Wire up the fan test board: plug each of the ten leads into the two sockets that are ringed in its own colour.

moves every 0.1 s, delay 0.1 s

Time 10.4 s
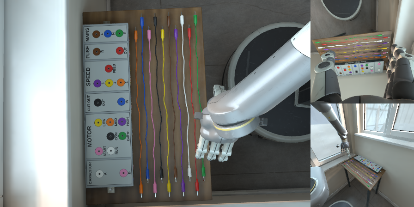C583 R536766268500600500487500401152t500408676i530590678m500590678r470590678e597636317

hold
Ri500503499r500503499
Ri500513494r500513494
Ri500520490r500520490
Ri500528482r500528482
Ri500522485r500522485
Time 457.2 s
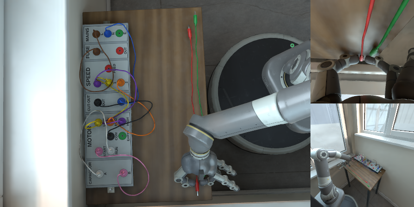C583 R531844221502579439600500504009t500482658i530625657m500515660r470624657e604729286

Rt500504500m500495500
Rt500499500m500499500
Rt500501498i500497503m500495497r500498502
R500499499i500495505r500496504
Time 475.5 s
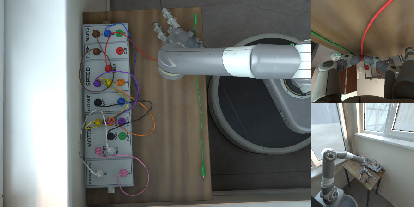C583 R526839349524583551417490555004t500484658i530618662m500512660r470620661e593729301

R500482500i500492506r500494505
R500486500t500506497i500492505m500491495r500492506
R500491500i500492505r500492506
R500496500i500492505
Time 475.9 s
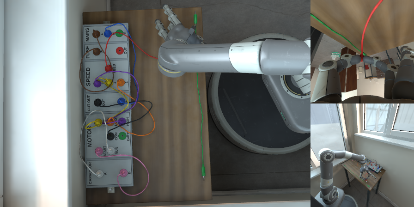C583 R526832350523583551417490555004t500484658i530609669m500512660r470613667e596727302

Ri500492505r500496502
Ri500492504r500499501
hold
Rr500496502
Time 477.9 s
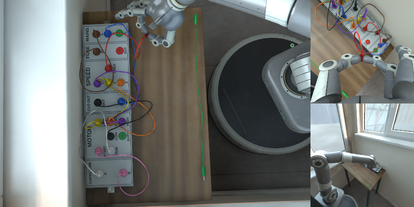C583 R486807340446577466432485572003t500485659i530601673m500511661r470601673e602725314

R460499493478499516500t500517488i500498501m500474482r500498501
R463506493481499513500
R471514495487499509500t500518488i500498501m500473481r500498501
R483517497492500505500
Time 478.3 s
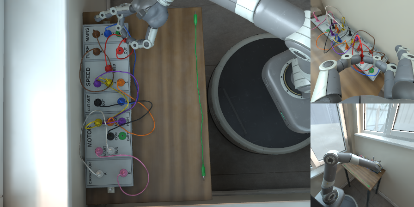C583 R472806337435555448433492574003t500485659i530600674m500511661r470600674e588730316

R494517498t500519487i500498501m500472480r500498501
R500511499i500497501r500497502
Rt500516489i500495502m500477485r500495503
Rt500512492i500493503m500482489r500493503
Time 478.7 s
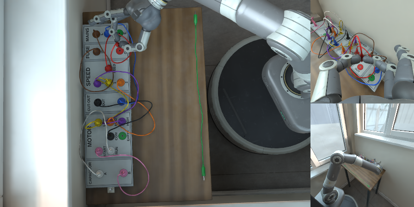C583 R467812336433548444434494574003t500484659i530597675m500511661r470597675e580734317

R500500500t500510493i500495502m500485491r500495502
Ri500498501r500499501
R500505500i500501500r500501500
R500512500
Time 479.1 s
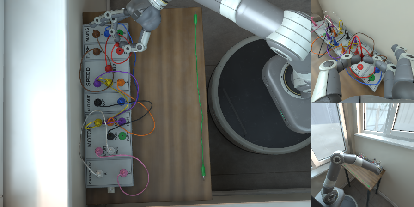C583 R467812336433548444434494575003t500484659i530592677m500511661r470593677e580734317

R500517500i500502499r500501499
R500519500
R501519500
R500517499
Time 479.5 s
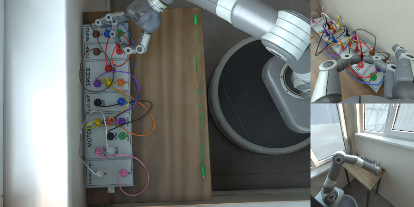C583 R467820336433549444434494575003t500484659i530594676m500511661r470593677e576736318

R500511499
R500507500501500500500
R500504500
hold
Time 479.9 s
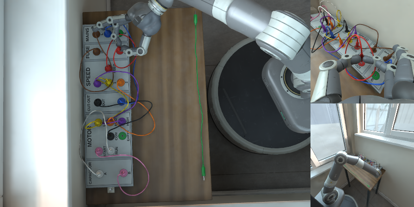C583 R467824336433549444434494574003t500484659i530594676m500511661r470594676e574737318

hold
hold
R500501500
R500502500499500500500
R500503500
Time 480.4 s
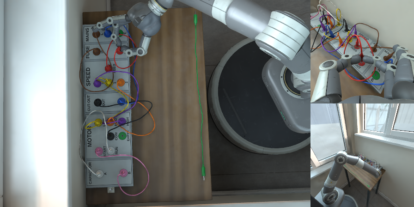C583 R467825336433549444434494575003t500484659i530594676m500511661r470594676e574737318

R500504500
R501504501t500512492m500482489r500501500
R501503501t500514491m500479487
R500503501501500500500t500516489m500476484
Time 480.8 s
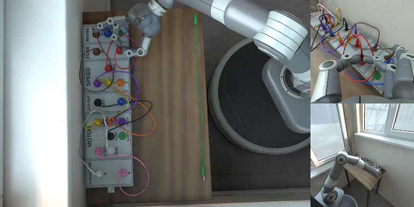C583 R467827336433548444434494574003t500484659i530594676m500511661r470595676e573737319

R499504501503500501500t500518488m500474482
R499504501503500502500t500519487m500471480
R499504502503501502500t500520486m500470478
R498505502
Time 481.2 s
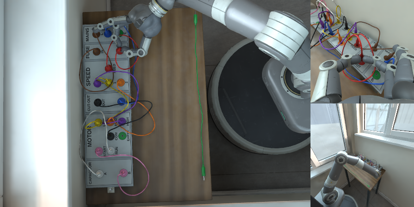C583 R467827336431548446434489574003t500485659i530594676m500511662r470595676e574737318

R498505501501500501500t500521486m500469476
hold
hold
R499502501
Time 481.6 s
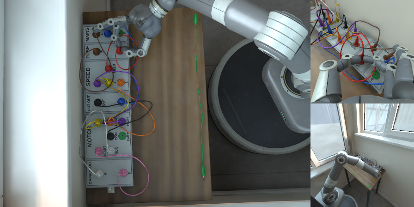C583 R467828336431548446434487574003t500485659i530594676m500512663r470595676e573737318

hold
R500500500
hold
hold
hold
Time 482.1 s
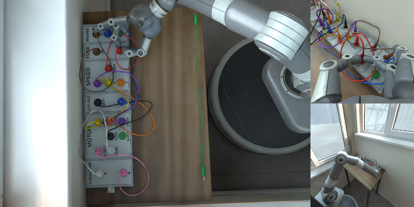C583 R467828336431548446434487574003t500486659i530594676m500512663r470595676e574737318

hold
Rt500516490i500506497m500473480r500505497
Rt500506495i500519490m500488490r500517491
Rt500497499i500528483m500501496r500524485
Rt500495499i500522486m500505497r500520487
R499500500i500514489m500505498r500515489
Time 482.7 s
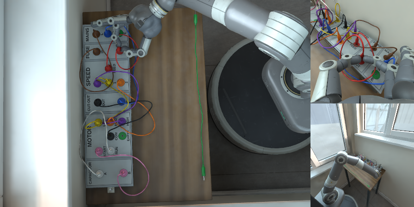C583 R467828336431548446434487574004t500485658i530616665m500512661r470613666e574737318

Rr500509493
R500500500m500502500
hold
R499499499503500497500
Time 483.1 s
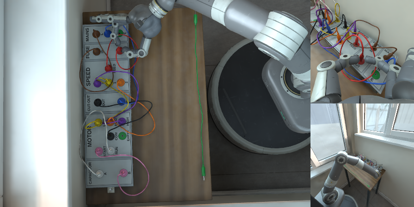C583 R467828336431548446434487574012t500481657i530624657m500517660r470625657e573737318

R497499499507500494500
R497498498510500492500
R497497498510500491500
R497496497510500491500
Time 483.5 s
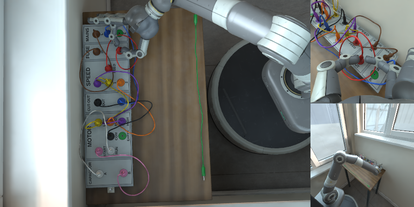C583 R466828336436560452433486573013t500481657i530625657m500517660r470625657e575736315

R497496497510500492500
R498497499507500495500
R499499500m500499500
hold
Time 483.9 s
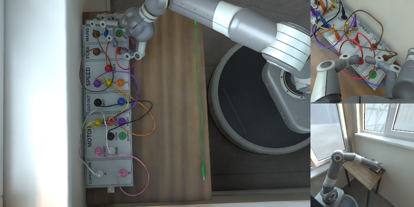C583 R465827335442571460431484571013t500481657i530625657m500517660r470625657e577735311

hold
Rt500503500m500498500
Rt500505500m500496500
Rt500501500m500496500
R501500501t500499500m500496500
